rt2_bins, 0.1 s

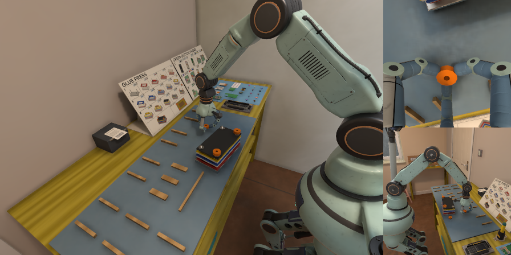R 492 -145 34, 1 1 -100, 81 59 1, 24, tips 0 -20 131, 18 10 131, -17 9 132. Base. Camera 160 536 575, 43 -70 -58, -87 -49 -5

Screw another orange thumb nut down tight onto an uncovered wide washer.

0 125 136 139 128 129 150 239 128 128 128 128 128 128 128 128 128 128 128 128
